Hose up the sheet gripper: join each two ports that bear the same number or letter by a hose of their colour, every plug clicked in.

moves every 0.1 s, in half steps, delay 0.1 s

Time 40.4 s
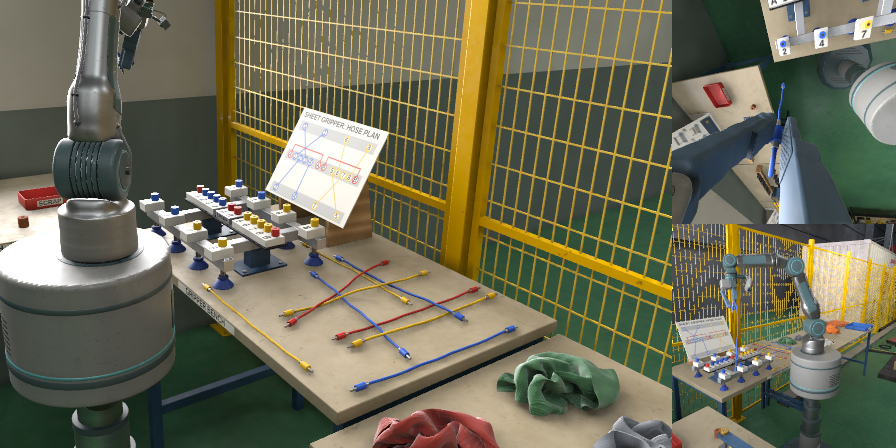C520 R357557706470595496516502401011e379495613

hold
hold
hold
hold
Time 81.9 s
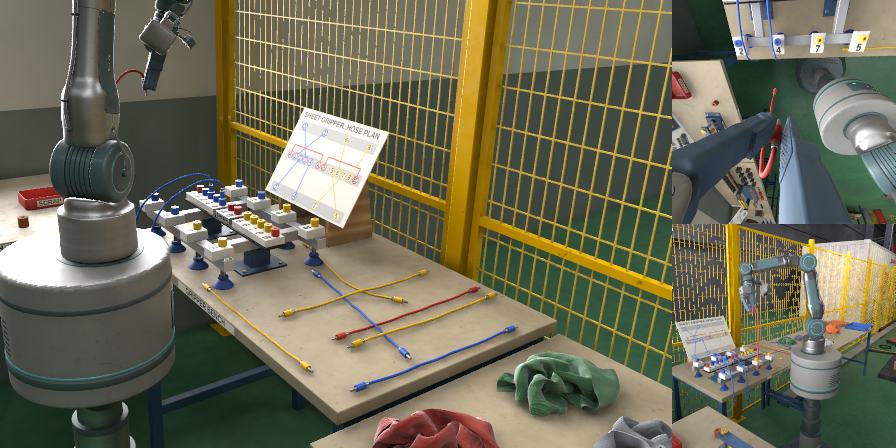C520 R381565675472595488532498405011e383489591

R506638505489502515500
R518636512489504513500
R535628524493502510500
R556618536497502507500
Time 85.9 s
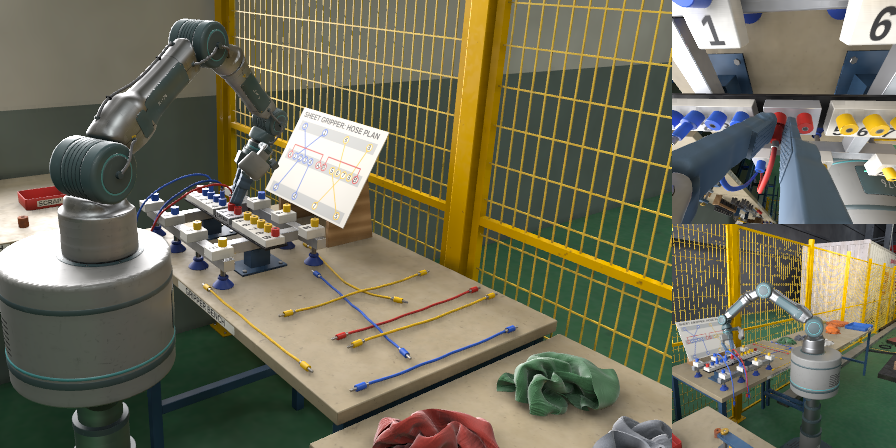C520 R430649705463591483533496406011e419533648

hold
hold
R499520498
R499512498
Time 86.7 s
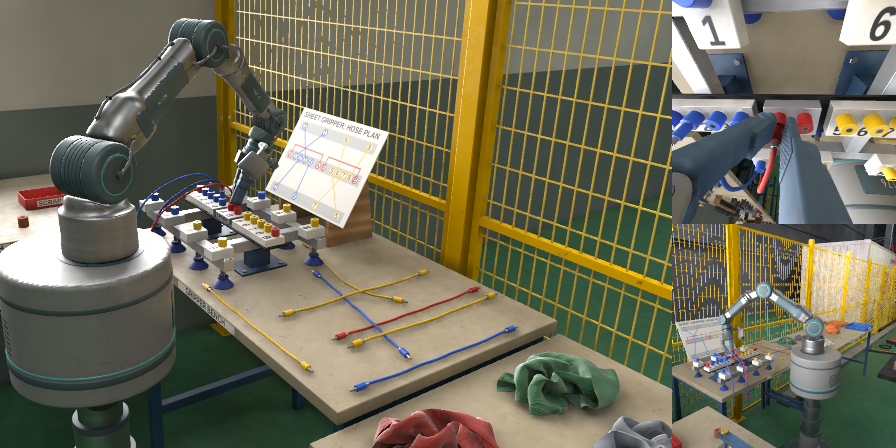C520 R430649705464592483533495406011e419533648

hold
R499492498502500499510
R499492498500500500509
hold
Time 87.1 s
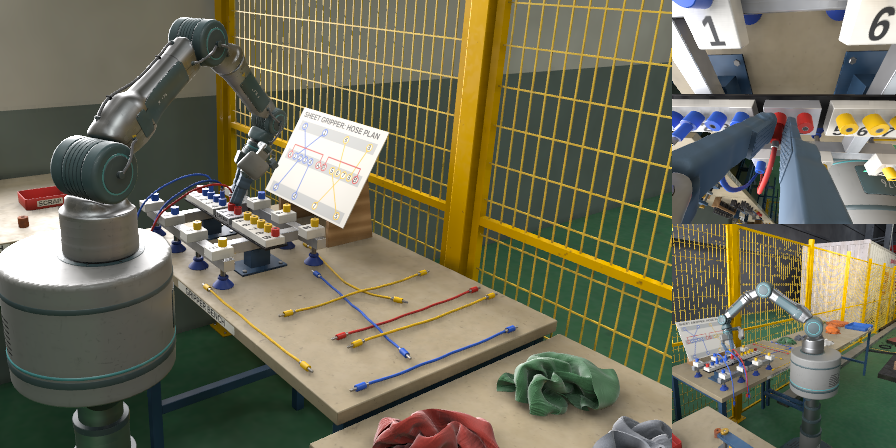C520 R429649705465592483533495406011e418532648

hold
R499494498
hold
R499496496
R500496493
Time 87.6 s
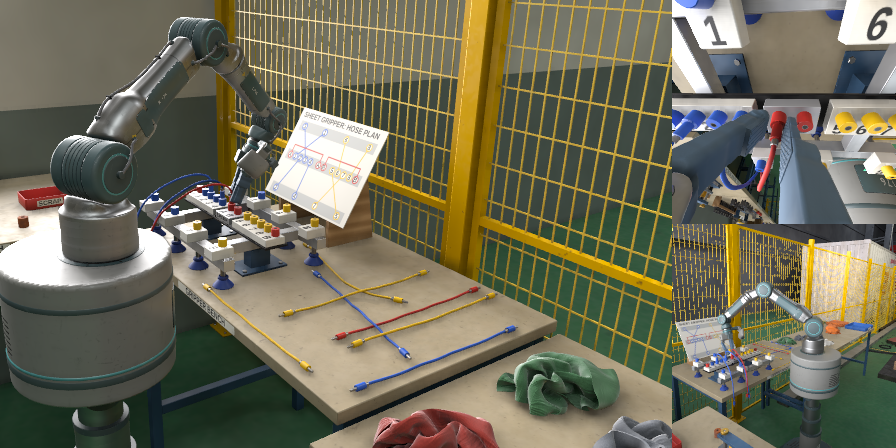C520 R430648705464592483533495406020e418532648

R509484496501500502504
R524464502503500500500
R549448492495504496500
R575446461479510488500
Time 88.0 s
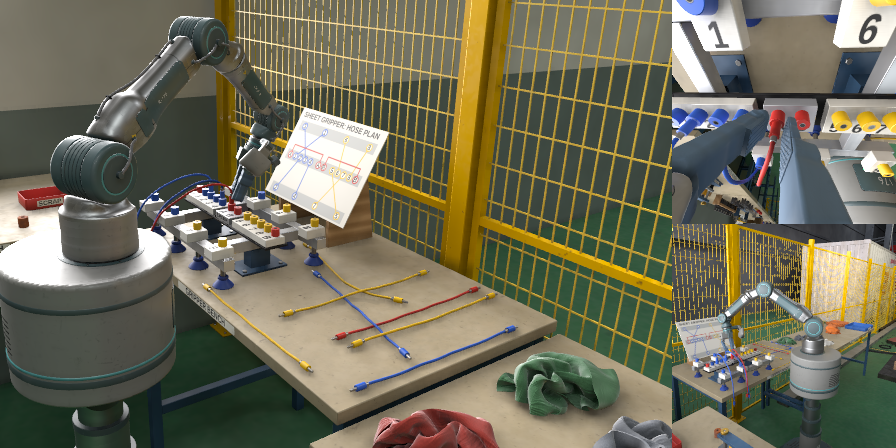C520 R432645705464592483533496406024e419531646

R591456427466516480500
R594472401460522475500
R589486387459528470500
R587494378458530466500
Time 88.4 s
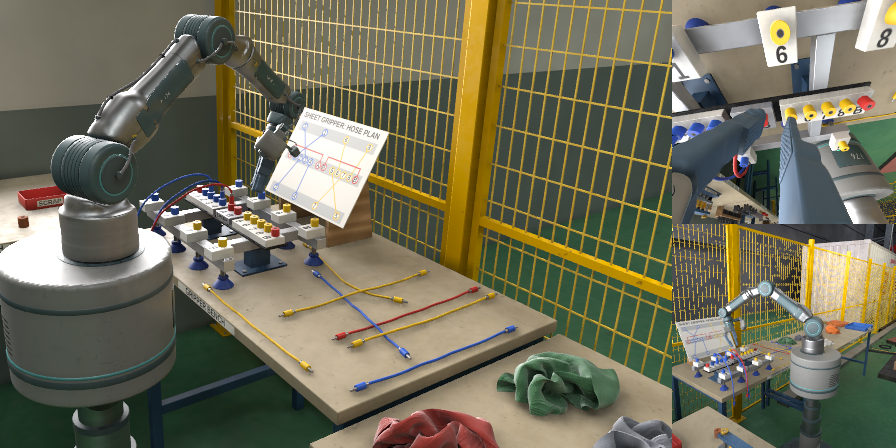C520 R448637694472591469522475406024e424530643

R585500378462530464500
R582504377466530463500
R579508377472530461500
R579512377478528462500
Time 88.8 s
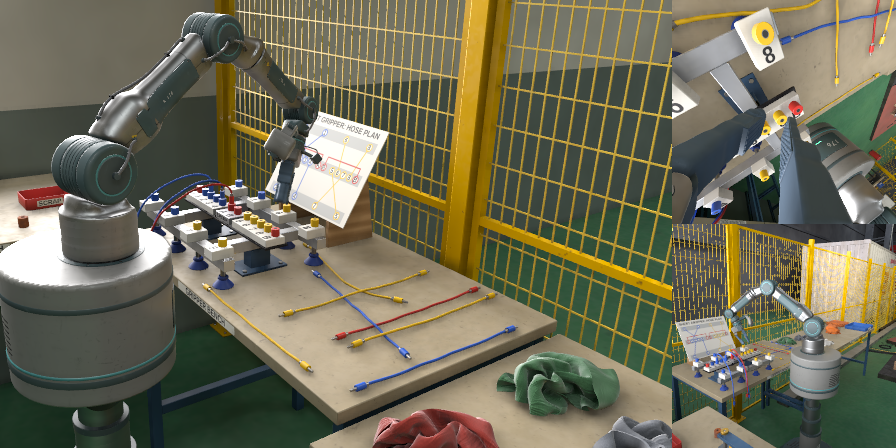C520 R466637671485586452493450414024e429528638

R577518378482526461500
R578520380488526462500
R577524381492524461500
R577526381495524462500
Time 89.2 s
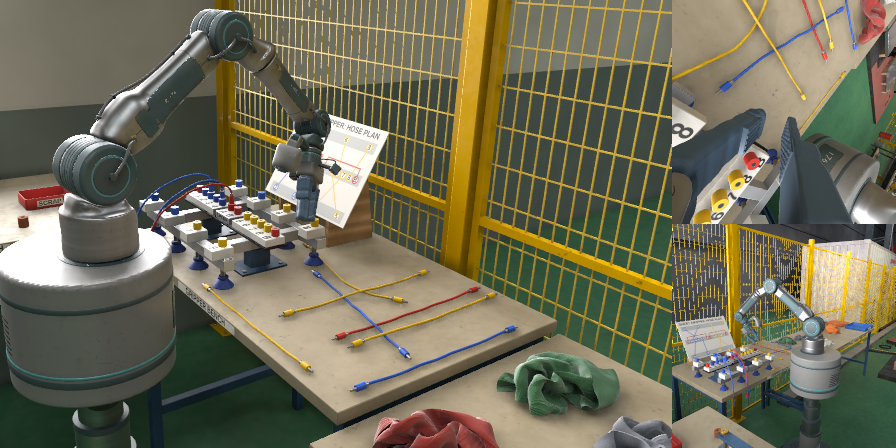C520 R480640650495582444466445423024e435526630

R577528381498522462500
R577528381502522464500
R575528382504522465500
R575530382506522464500
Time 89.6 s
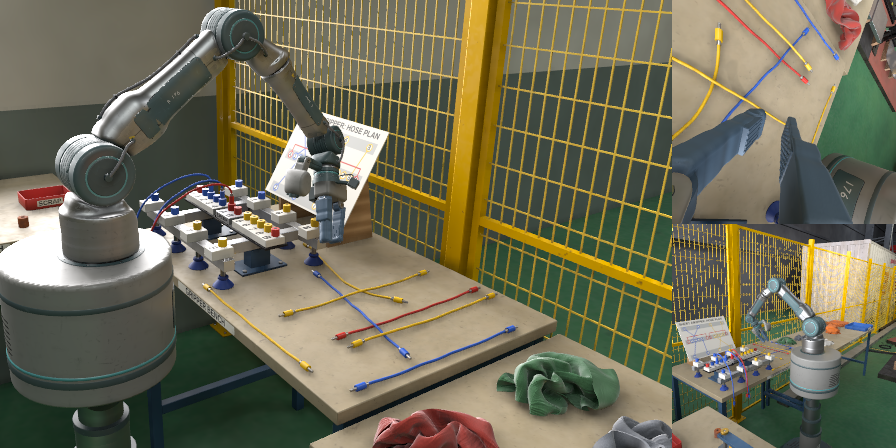C520 R497645627505581442441456432024e442525620

R574530383507522465500
R574530383508520467500
R574528383508518467500
R572528384509518469500
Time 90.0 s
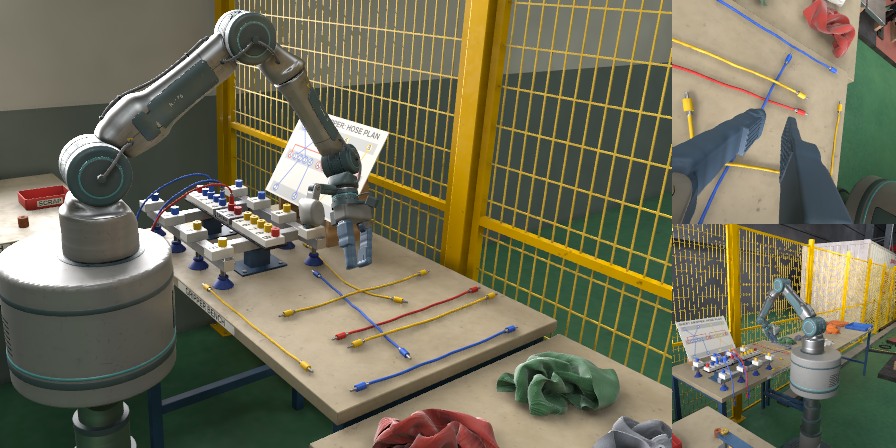C520 R512651604515582444423474442024e450525609

R561526397511516470500
R551520417510512476500
R532514445506508484500
R514506475
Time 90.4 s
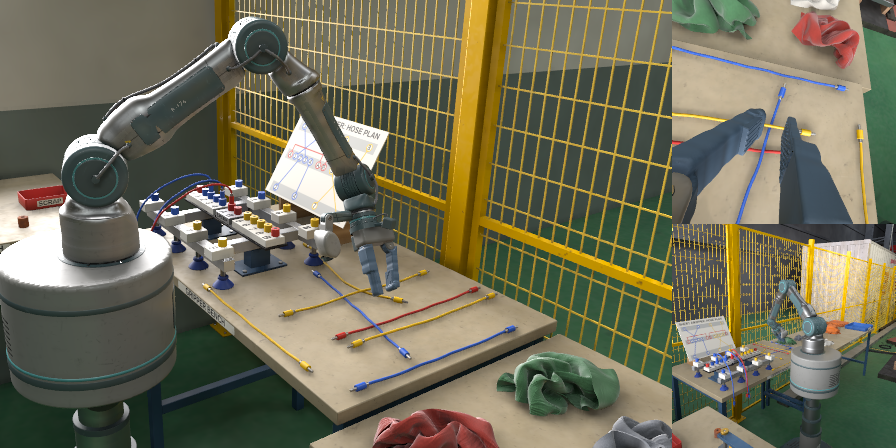C520 R528658581525582448412497452024e457528597

R501500494500500497500
hold
hold
hold
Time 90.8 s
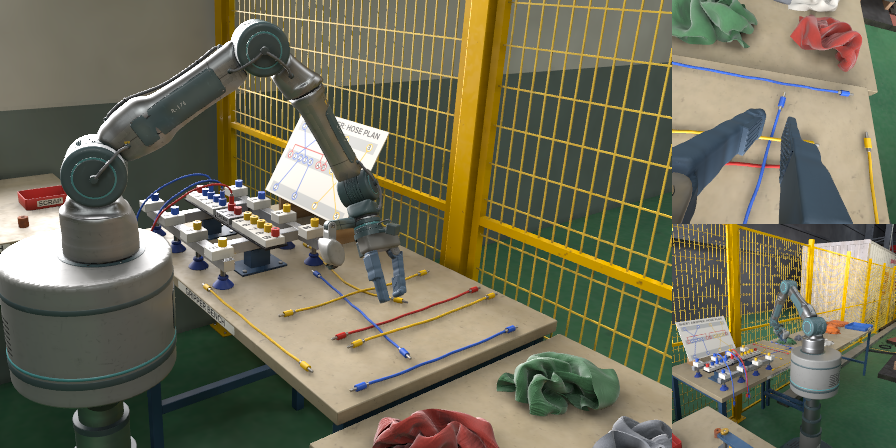C520 R530658578527582449412500453024e458528595

hold
hold
R497498502
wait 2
R498496501
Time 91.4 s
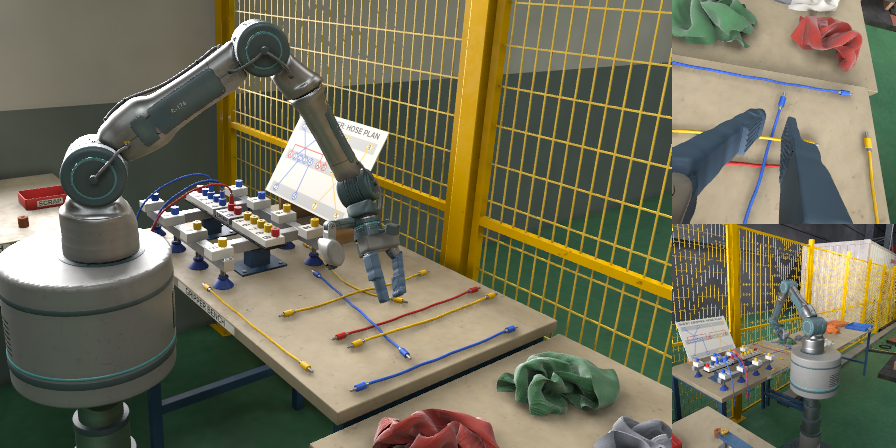C520 R530659578527581449412500453024e459529595

hold
R499500496496502498500
R505516467478504494500
R515536435456508487500
R532550421440506472500
R545554428436500462500
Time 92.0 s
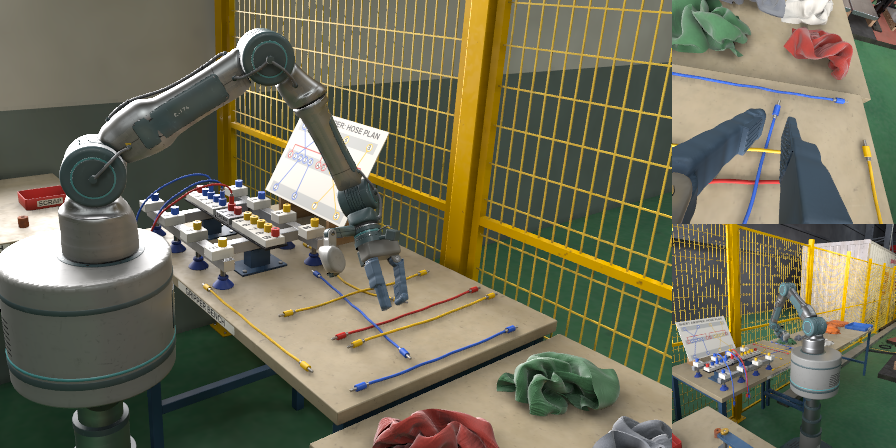C520 R531662571529573437410497456024e463536597

R532556455451498469500
R512556476473500483500
R499542491488500494500
R495530496496500498500
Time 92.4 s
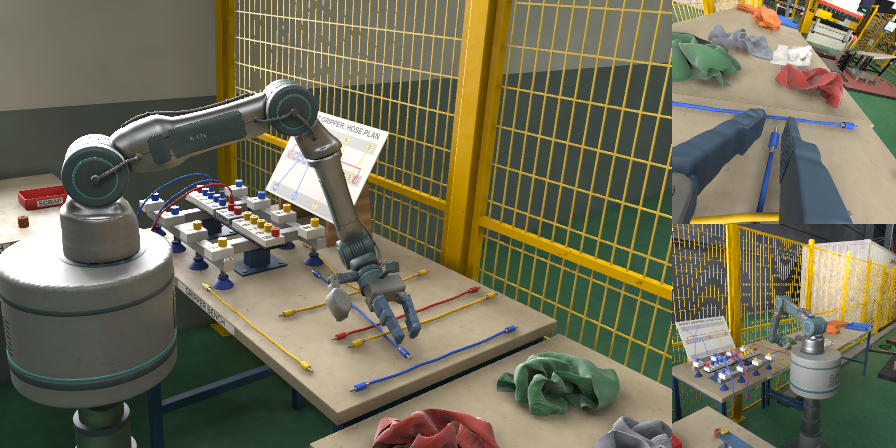C520 R538674561539543418410500457024e473561601

R497518500
R497512500
hold
hold
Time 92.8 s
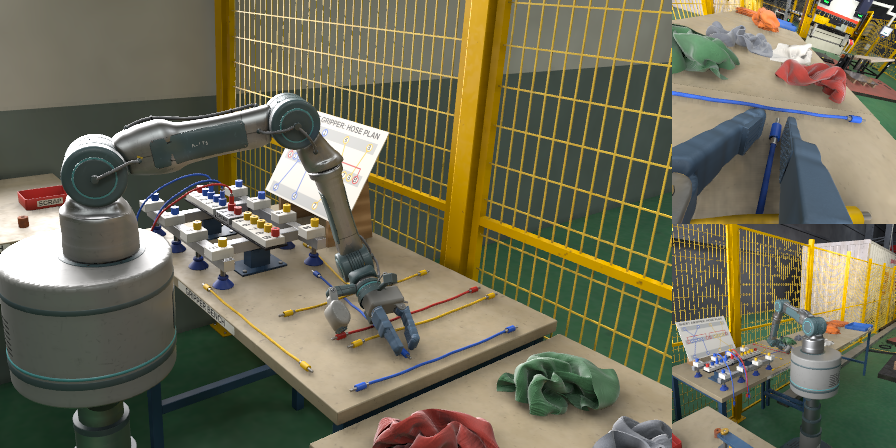C520 R538679561539541417409500457024e475566601

hold
R500500500
R500502500
R500504500
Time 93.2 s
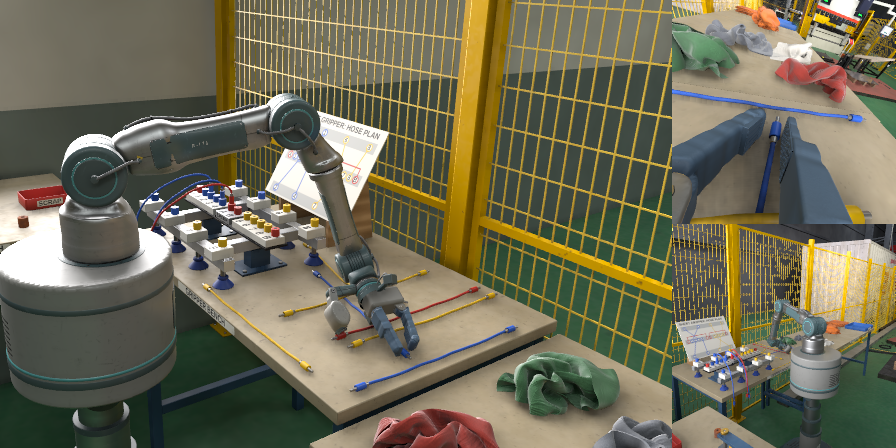C520 R538679561539541417409500458024e475566601

hold
hold
R502500496
R507498493500496497495
hold
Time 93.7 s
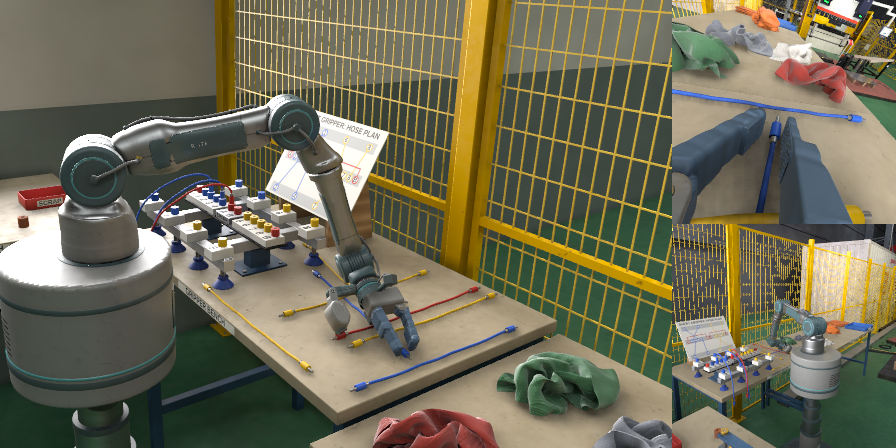C520 R538679561539541417409500458024e475567601

hold
hold
R499498498498500497481
hold
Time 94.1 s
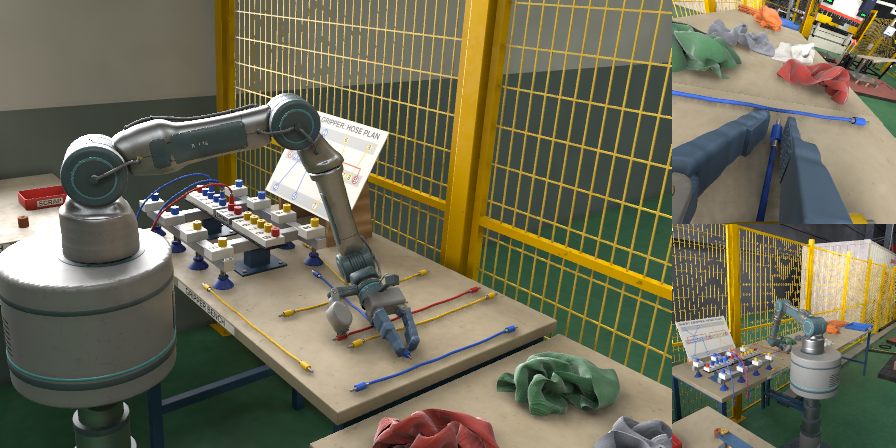C520 R539679560540542418410500456019e475566600

hold
hold
R497496500
R497488500
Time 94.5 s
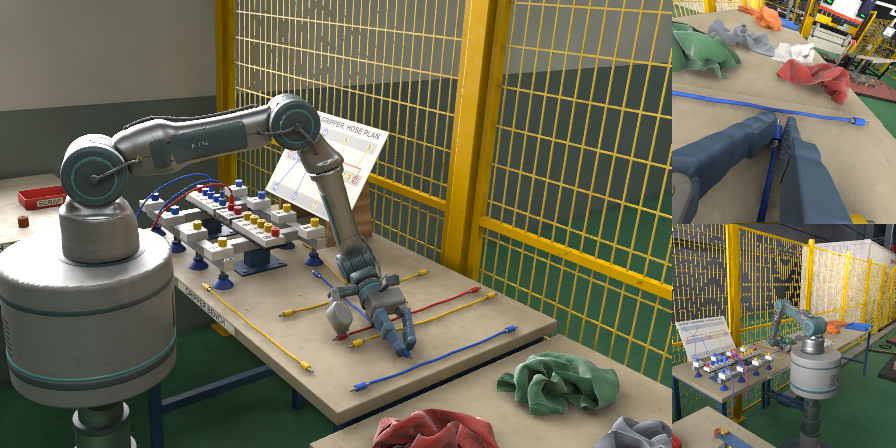C520 R539679560539542418410499456011e475566600

R497478502
R493462507
R491452511
R494462509
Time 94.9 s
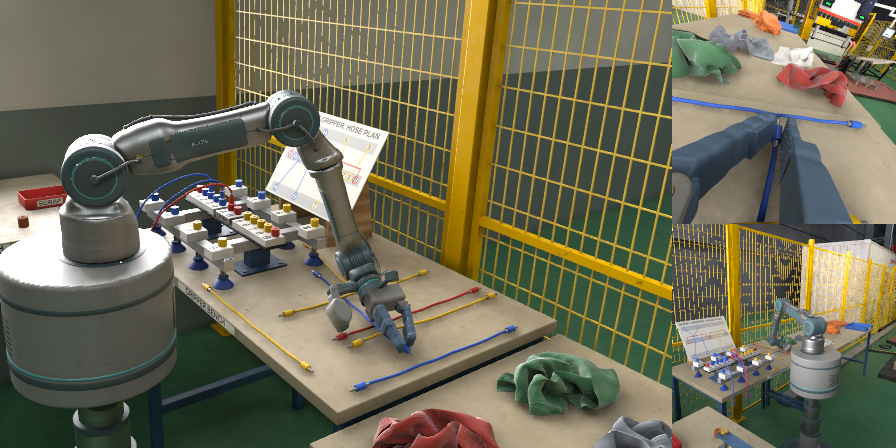C520 R539676560540540418410500456011e474563601

hold
hold
R497498500
hold
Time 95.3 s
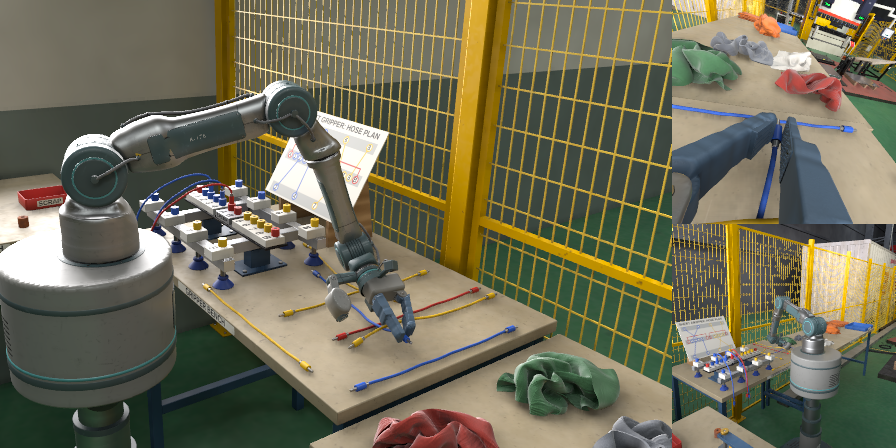C520 R538671561540541418410500456011e473560601

R498508497
R503530490
R503540488
R501532492
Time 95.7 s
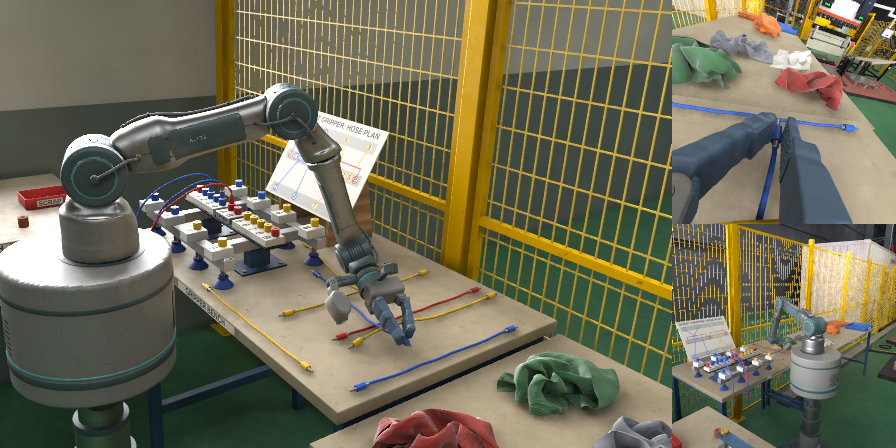C520 R538673561540540418410500456011e474562601

R499518498502498499513
hold
hold
R497498500499500498500
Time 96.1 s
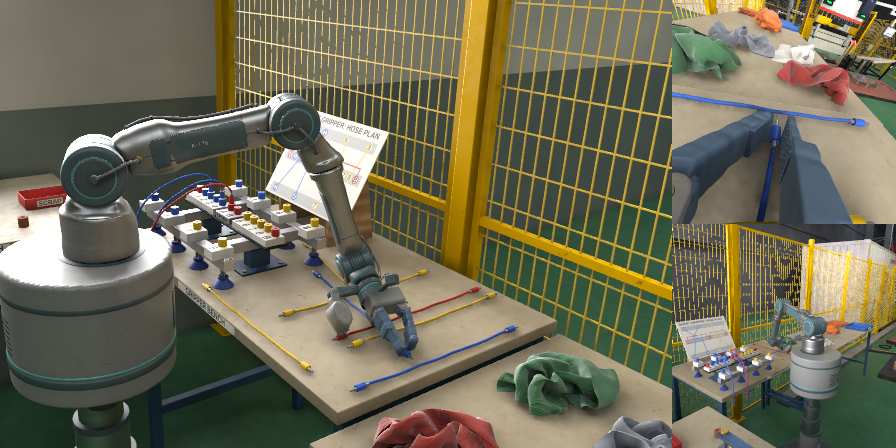C520 R539679560540541418410500456024e475566600

R497498500
hold
hold
R490478517512500503500
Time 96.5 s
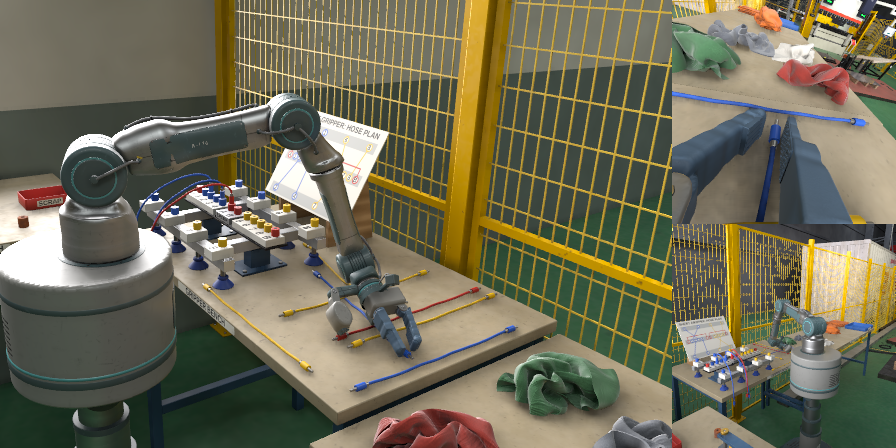C520 R539679560540542418410499456024e475566600

R481458536524500510500
R478442548534500513500
R475446548535502514500
R478446548536502516500
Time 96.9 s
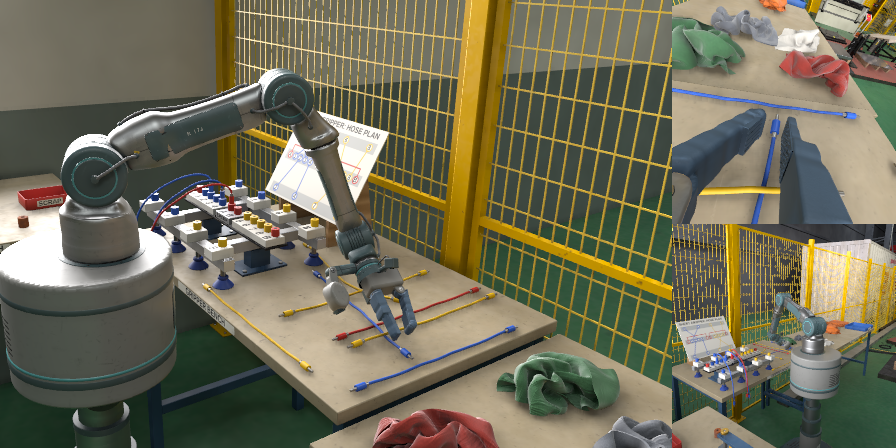C520 R536673565537554425410500456024e471553600

R476446549534502517500
R476444549534500517500
R477448546533500515500
R485464531523502511500
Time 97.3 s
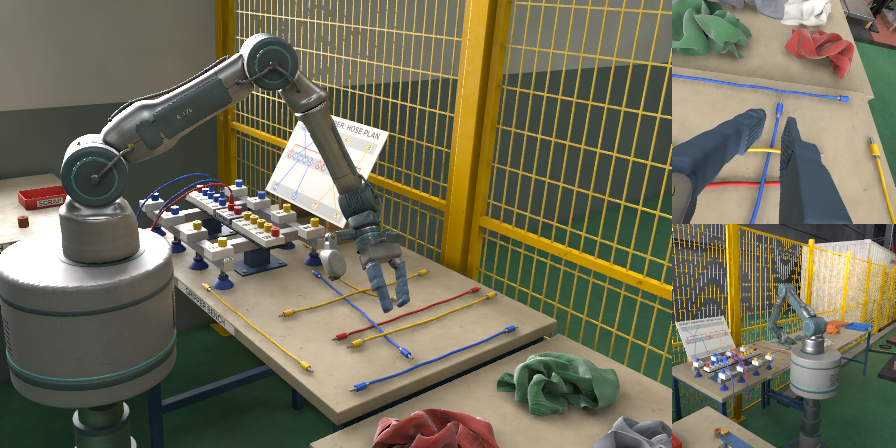C520 R531661576528576442410500457024e462535598

hold
hold
R497498500
hold
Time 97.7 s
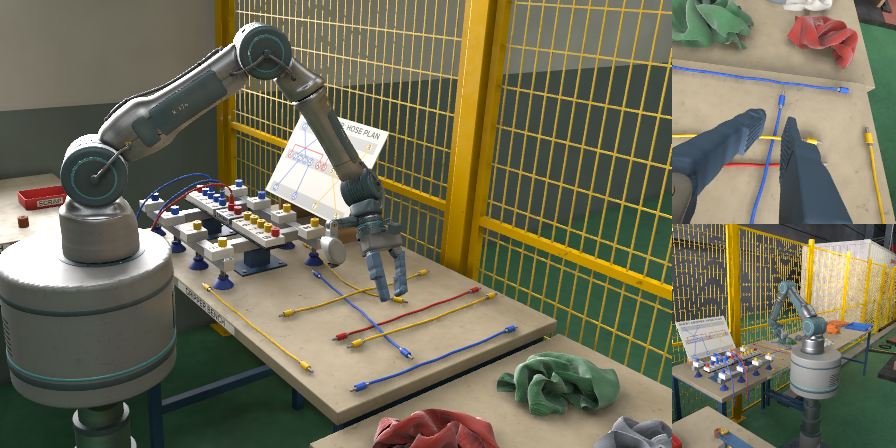C520 R531659579525581447409500457024e459530596

hold
hold
R496496498
hold
hold
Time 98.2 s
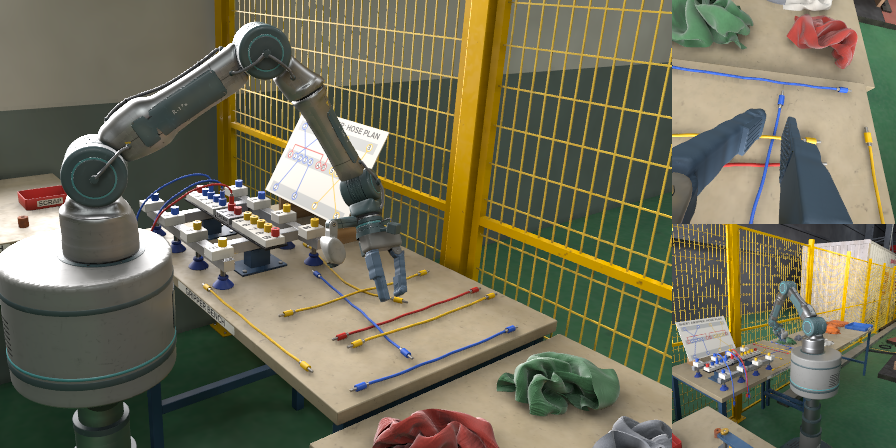C520 R530658579525581447409500458024e459530596

hold
R507516465478502494500
R517536431456502487500
R535554416440500474500
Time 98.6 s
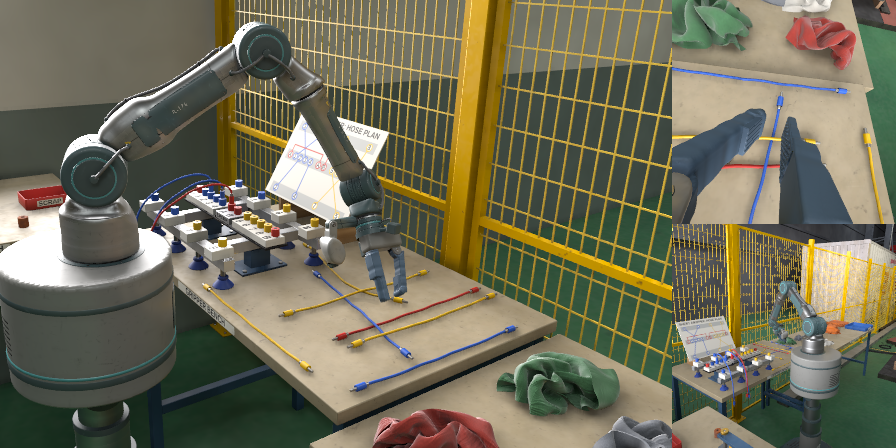C520 R531659576526578443409499458024e460531596

R547554425437496464500
R531560451452494471500
R511558475471496484500
R500544490
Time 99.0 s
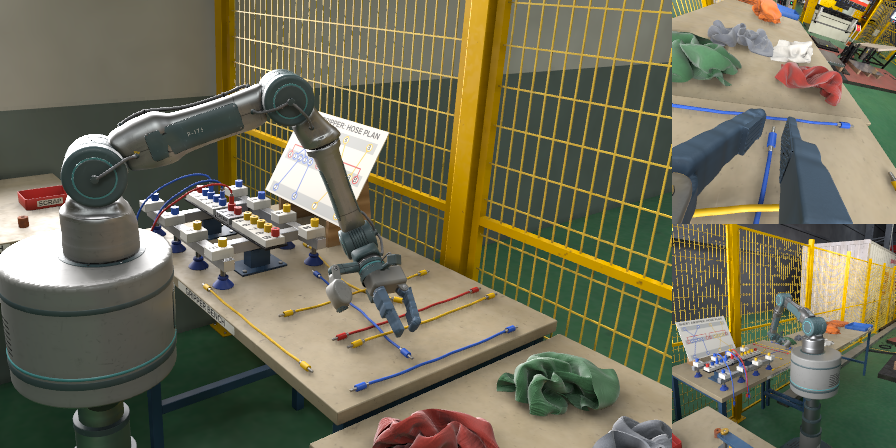C520 R538671562537546420409500458024e472556600

R498532497
R498518501
R498510501
R498504501
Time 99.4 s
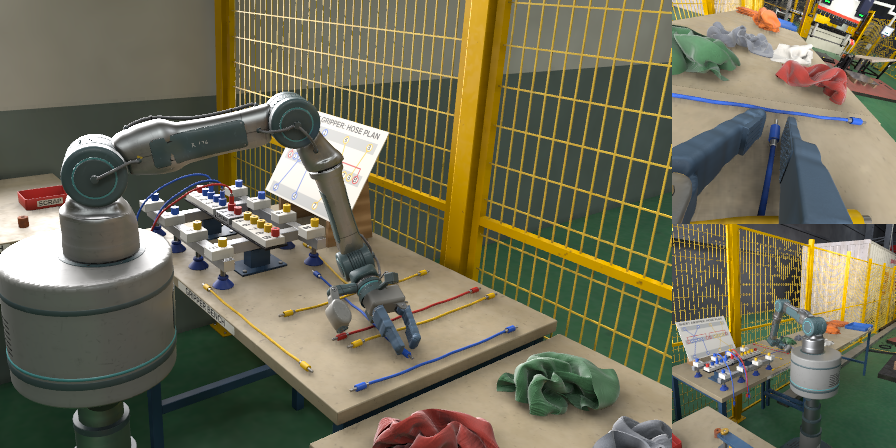C520 R539679560539541418410500457024e474566601

R497500500
hold
hold
R497502500
R497504500
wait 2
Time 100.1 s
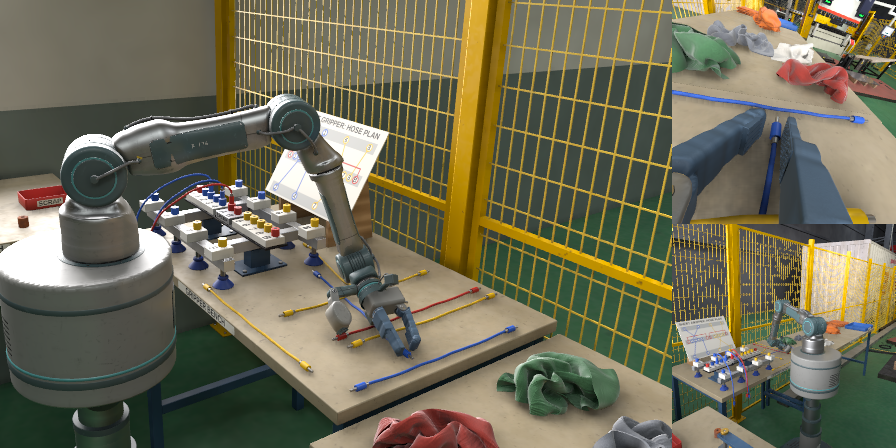C520 R539679561539541418410500457024e475567601

R501502494499494498500
R506500491499488498495
R506498491500488497500
hold
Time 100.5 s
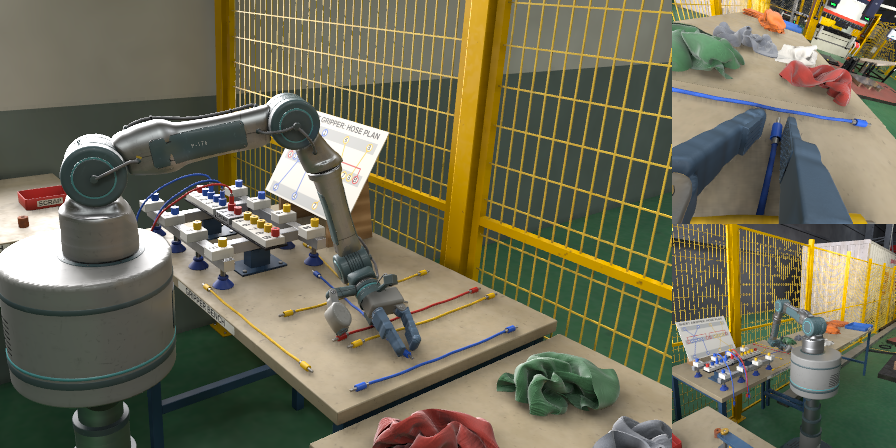C520 R539679560543541420412499453024e475566601

hold
hold
R499498498498500497481
hold
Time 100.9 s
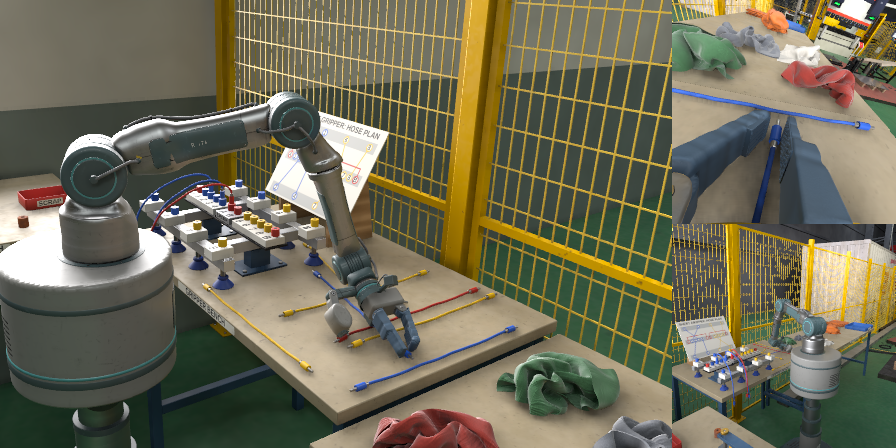C520 R540679560544542420412500452015e475565600

hold
hold
R498494501
R498484504
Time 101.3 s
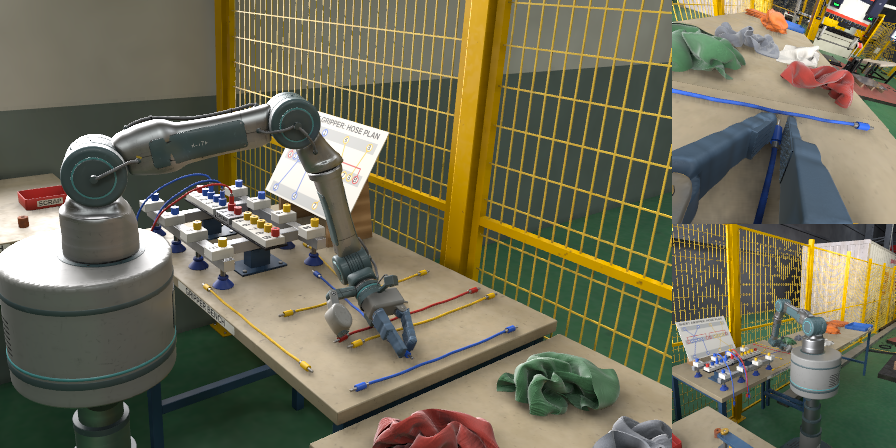C520 R540679559543541420412499452011e475565600

R495470506
R493454510
R493456510
R495474506
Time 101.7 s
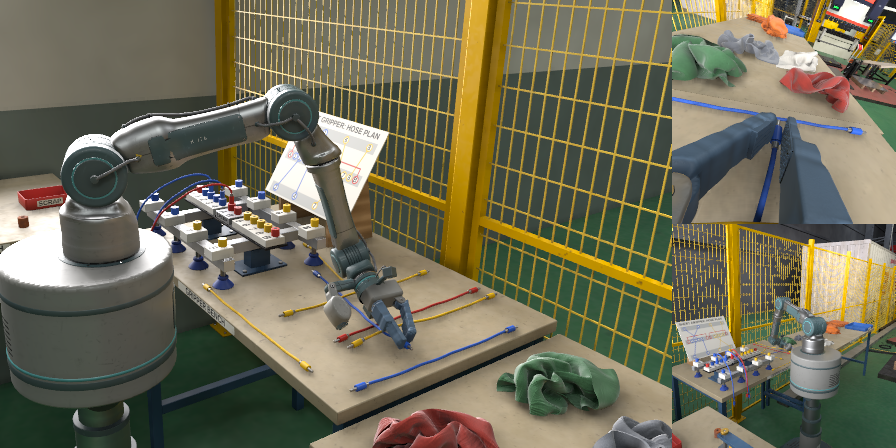C520 R539673561545540420413500451011e474561600

hold
hold
hold
R494456505501500502500
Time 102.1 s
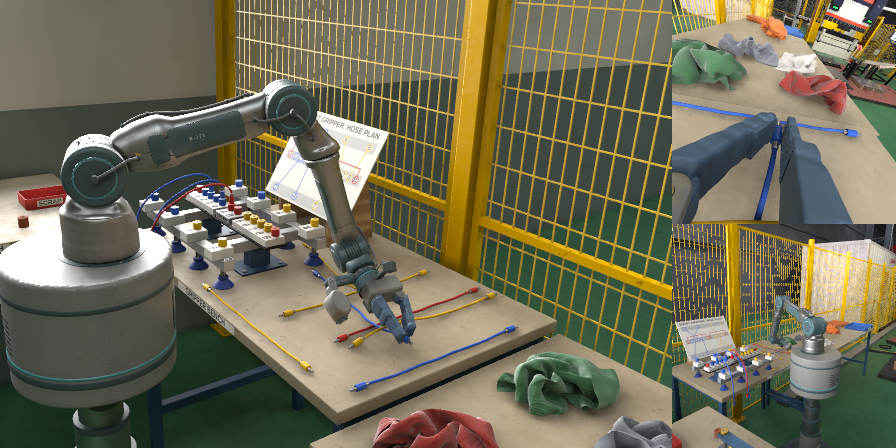C520 R539672561544540420412500452011e473559601

R485416511504502502500
R467384526511508505500
R448382540516514508500
R435382554520514510500
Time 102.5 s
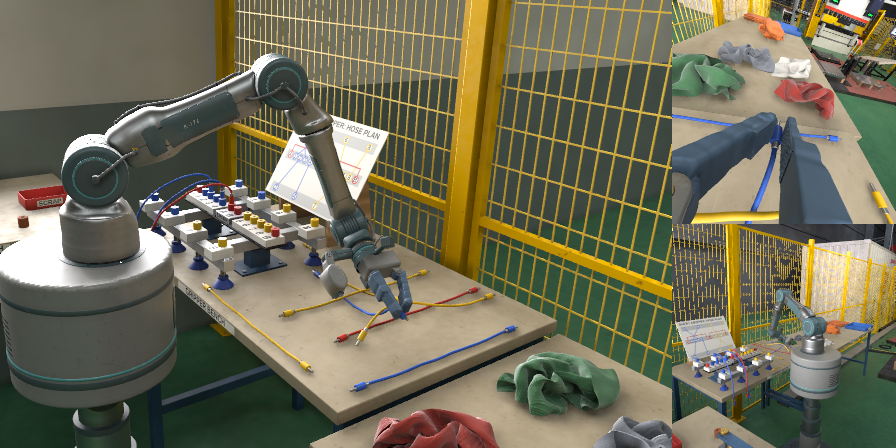C520 R535656564541545421411500454011e467546601

R429386559521514509500
R428390561523512511500
R427390563524512510500
R428392564525510511500
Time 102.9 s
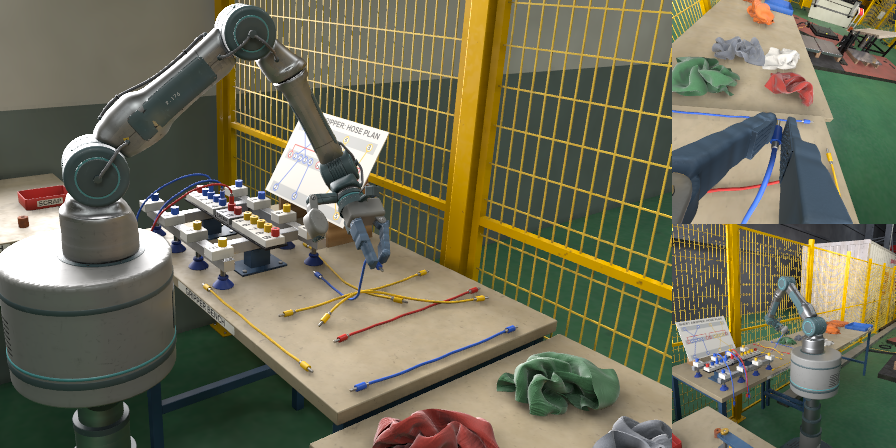C520 R523636574533557425408501460011e450522601

R426394565527506510500
R426396568528504512500
R424396569528502512500
R424396569529498513500
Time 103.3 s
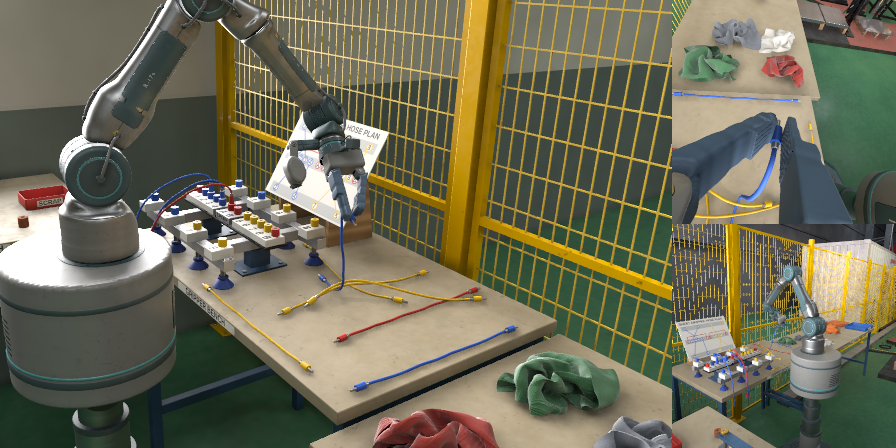C520 R508615587526571435407501464011e430504597

R424396569531494512500
R423398570532490514500
R421398572532486517500
R419400573532482517500
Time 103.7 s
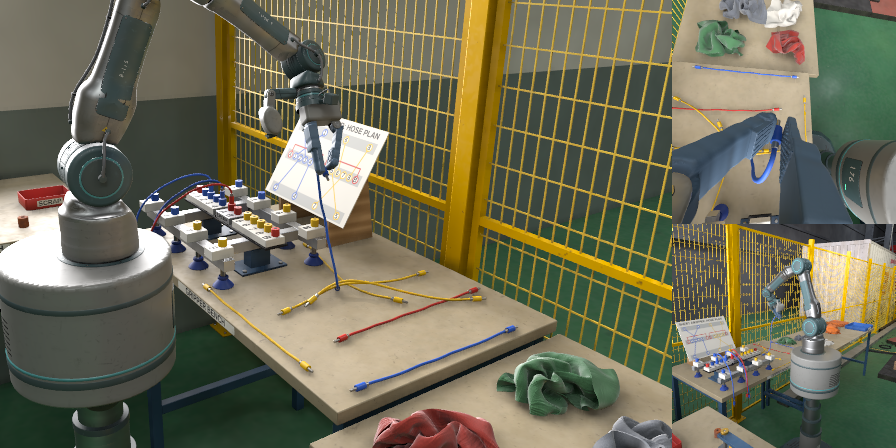C520 R491592603521586454409501459011e408493590

R417402572532478517500
R408408571533474518500
R401414568534470523500
R393422567533466525500
